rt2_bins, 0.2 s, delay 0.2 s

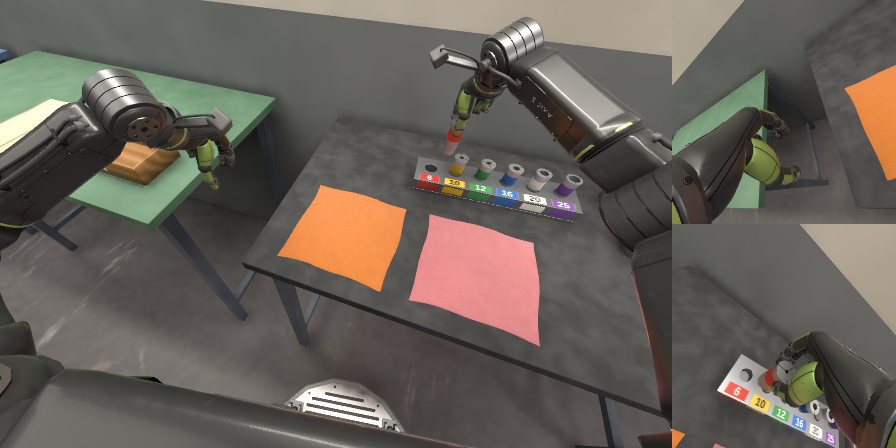R 702 -171 188, 1 -1 -100, 99 -14 1, 23, tips 15 27 124, 24 64 125, 7 65 125, -10 43 56, -22 42 51. L 470 317 175, 0 0 -100, -100 -10 0, 53, tips 15 -13 125, 24 -80 126, 7 -81 125, -10 -41 66, -22 -39 60. Base. Head 10 52. Camera 98 17 541, 60 10 -79, 17 -99 0

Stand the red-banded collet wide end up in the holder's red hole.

0 128 128 128 128 128 128 234 128 128 128 128 128 128 128 128 128 128 128 128 128 128 128 128 128 128 128 128 128 114 128 128 128 128 128 128 128 128 128 128 128 128 128 128 128 128 134 128 128 128
